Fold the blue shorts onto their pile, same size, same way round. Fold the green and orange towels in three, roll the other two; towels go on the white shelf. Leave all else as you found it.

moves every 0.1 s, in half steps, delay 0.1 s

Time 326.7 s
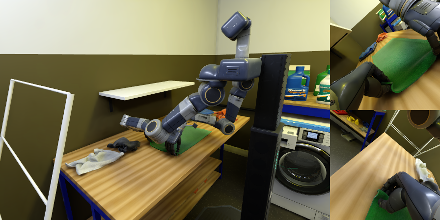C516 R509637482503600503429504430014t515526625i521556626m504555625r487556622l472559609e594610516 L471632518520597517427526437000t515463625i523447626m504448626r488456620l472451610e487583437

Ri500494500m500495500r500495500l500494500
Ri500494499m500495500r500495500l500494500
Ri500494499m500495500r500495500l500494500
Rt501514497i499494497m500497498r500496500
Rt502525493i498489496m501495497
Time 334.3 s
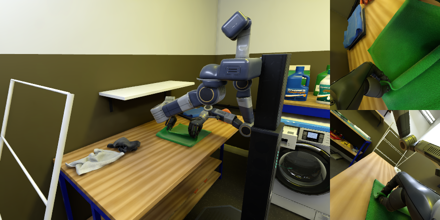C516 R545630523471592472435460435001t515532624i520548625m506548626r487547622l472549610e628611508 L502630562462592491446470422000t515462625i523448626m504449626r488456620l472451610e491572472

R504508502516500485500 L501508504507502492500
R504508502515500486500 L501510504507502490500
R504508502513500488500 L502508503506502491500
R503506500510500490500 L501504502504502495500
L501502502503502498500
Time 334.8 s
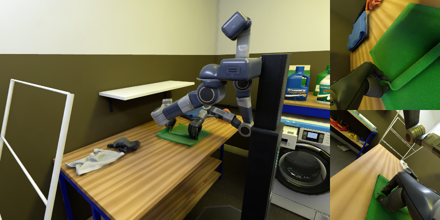C516 R546633525484597484431478431001t515532625i520548625m506548626r487547622l472549610e627612509 L503632563469595497442479421000t515462625i523448626m504449626r488456620l472451610e491575470

hold
hold
hold
Rt503527489i499487494m499493496r500502500l500502500 L500498497t503472488i497517493m501507496r499498500l500498500
Rt501513495i501501499m498505498r499511501l499507501 Lt502489495i498503498m500495499r499491501l498490501
Rt500496499i500518501m499516500r499521500l498520501 Lt501509499i499486500m500487500r498476502l499479501
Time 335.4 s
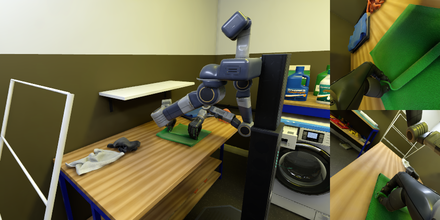C516 R546633525485598485431479431002t516533624i524549625m504551626r487551622l472552610e627612510 L503633563470595498442480421000t514462625i522447627m504447626r488453620l472448610e491575469

Rt499489500i498522500m500517500r500521500l500520500 Lt501516500i499482500m500484500r499475502l500478500
Rt500485501i498521499m500517499r501514499l501513499 Lt500519500i499480498m500484499r501483500l502486499
Rt500491501i499510500m500510500l501507499 Lt500511500i500491499m500491499r501492499l501493499
Rt500498500i500503500m500505500l501504499 Lt500503500m500496500
Lr500499500
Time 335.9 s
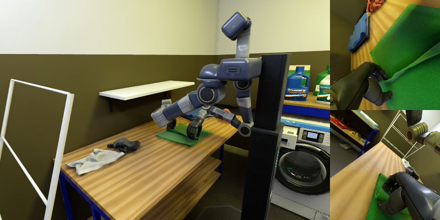C516 R546633525485598485431479431037t515520624i521573625m504572625r487572622l472573609e627612509 L503633564470595498442480421037t515480624i521427625m504428625r487427621l472425610e491575469

Ri500499500 Li500501500
Rl500501500
hold
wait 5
R505498504503500498500 L506498505500500497500
R513498510505500494500 L513498510502500493500
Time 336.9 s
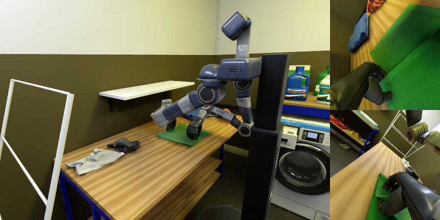C516 R546633525486598486430480431036t515521624i521572625m504572625r487573622l472575609e627612510 L503633564471596498442480421037t515479624i521428625m504428625r487427621l472425610e492575470

R517500517508500491500 L517498517504502489500
R521500522510500490500 L521498522506504488500
R523498525510498490500 L522498526507502490500
R526496528507498492500 L523496528504502492500
R527496530505498496500 L521492529504502495500
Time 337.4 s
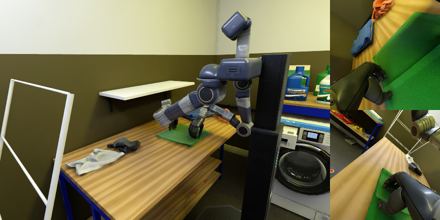C516 R552633532494600494430491429036t515521624i521572625m504572625r487573622l472575609e624612510 L509632571480598503438489422037t515479624i521428625m504428625r487427621l472425610e495576474

R527494527503498498500 L519488526
R523486521502496499500 L516486518502500499500
R518478514 L513482510503500498500e498488511
R513476510 L506482505
R509480506502498499500 L504484502
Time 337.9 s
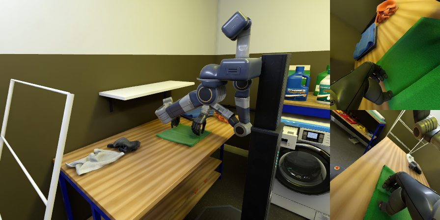C516 R558629538495600495431493428036t515521624i521572625m504572625r487573622l472575609e621613511 L513629576482598505438492422037t515479624i521428625m504428625r487427621l472425610e496573478

R506488501
L502496499
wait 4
R499500498
L499498496
hold
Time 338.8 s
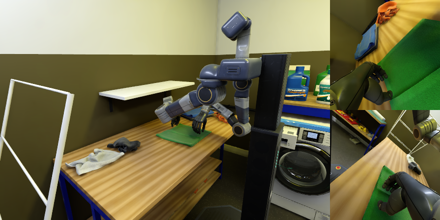C516 R558627538495600496432493427036t515521624i521572625m504572625r487573622l472575609e619613512 L513628576482598505438493422037t515479624i521428625m504428625r487427621l472425610e496573478

R500498497
hold
hold
B501496500
B502485500
B503470500
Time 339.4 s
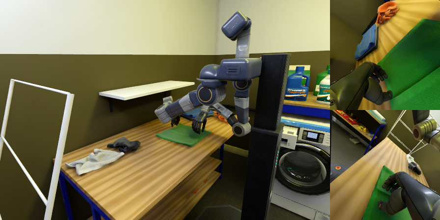C516 R559627539495600496432494427036t515521624i521572625m504572625r487573622l472575609e621613514 L513627577482598505438493422037t515479624i521428625m504428625r487427621l472425610e497573480

B504457500
B504450500
L506500505 B504449500
B504456500
R497498492500500500500 B503468500
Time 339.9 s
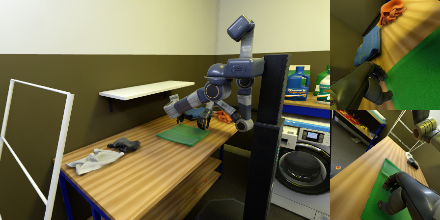C516 R574627560495600495432493427036t515521624i521572625m504572625r487573622l472575609e636613535 L528628598482598505438492422037t515479624i521428625m504428625r487427621l472425610e512573501

B502484500
hold
hold
hold
hold
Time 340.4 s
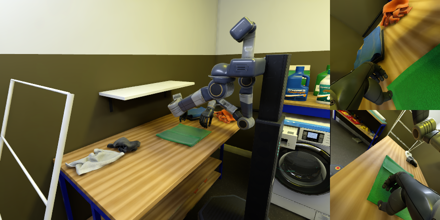C516 R576627564495600495432493427036t515521624i521572625m504572625r487573622l472575609e638613538 L530628602482598505438493422037t515479624i521428625m504428625r487427621l472425610e514573504

hold
hold
hold
hold
hold
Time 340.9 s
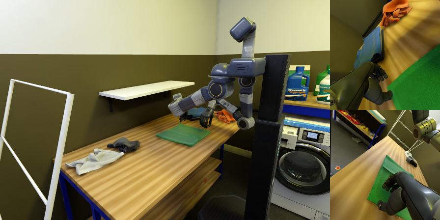C516 R577627565495600495432493427036t515521624i521572625m504572625r487573622l472575609e638613538 L531628603482598505438493422037t515479624i521428625m504428625r487427621l472425610e515573505

Rt500499500i500501500m500501500r500501500l500501500 Lt500501500i500499500m500499500r500499500l500499500
R503504498t500498500r500502500 L500502497499500498500r500498500
R505510496498500501500i500501500m500501500l500501500 L499508496498500497500i500499500
R505514494498498501500 L498514494496498495500t500501500
R504518495498498501500 L498516494495498494500
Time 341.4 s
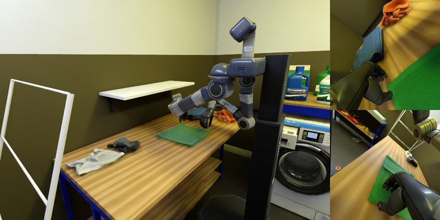C516 R577629564495600494432492427038t515520624i521573625m504573625r487574622l472576609e640613537 L531629602484599504438493422038t515480624i521427625m504427625r487426621l472424610e515574505

R504520495497498502500 L496520495497498492500
R505522496497498502500 L498520497497498492500
R503522498 L500520497496498495500
R502520499 L500520497498500497500
R500516497 L500516497
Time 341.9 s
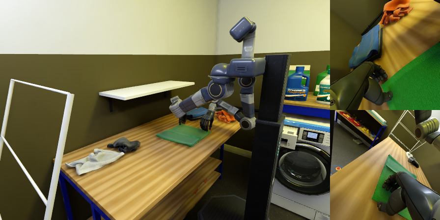C516 R578635563494599492433490426039t515520624i521573625m504574625r487575622l472576609e642612535 L530635601489599500439493421039t515480624i521427625m504427625r487425621l472424610e518575506

R500510497 L500510497
R500504497 L499504498502500499500
hold
hold
Rt500504501i500496500m500496500r500496500l500495500 L500504497498500501500t500495500i500503500m500504500r500504500l500503500
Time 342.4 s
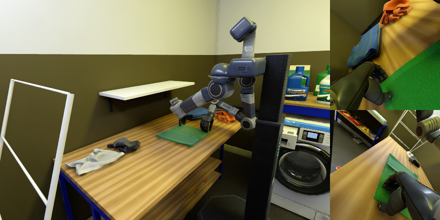C516 R578636563494600493433490426039t515519624i521573625m504574625r487575622l472576609e643612535 L530636601491600500439495421039t515480624i521427625m504427625r487425621l472424610e518576506

Ri500495500m500495500r500495500 Li500504500m500505500r500505500l500504500
Rt500505500i500495500m500495500r500495500l500495500 Lt500495500m500505500r500505500l500504500
Rt500506500i500495500m500495500r500495500l500495500 Lt500495500i500504500m500505500r500505500l500505500
Rt500506500i500495500m500495500r500495500l500495500 Lt500495500i500504500m500505500r500505500l500505500
Rt500506500i500495500m500495500r500495500l500495500 Lt500495500i500505500m500505500r500505500l500506500
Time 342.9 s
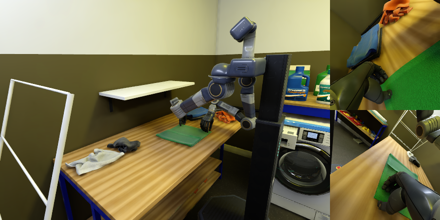C516 R578636563494600493433491426029t515522625i521566625m504567625r487567622l472568609e643612535 L531636602491600500439495421028t515475625i521430625m504434625r487433621l472430610e518576506

Rt500507500i500495500m500495500r500495500l501495500 Lt500495500i500505500m500505500r500505500l500506500
Rt500507499i500495500m500495500r500495500l501495500 Lt500494500i500505500m500505500r500505500l500506500
R500504497498500501500t500508499i500495500m500494500r500495500l500495500 Lt500494500i500506500m500506500r500505500l500506500
Rt500507500i500494500m500494500r500495500l500495500 Lt500493500i500506500m500506500r500505500l500506500
Rt500505500i500494500m500494500r500495500l500495500 Lt500492499i500507499m500506499r500505500l500506500
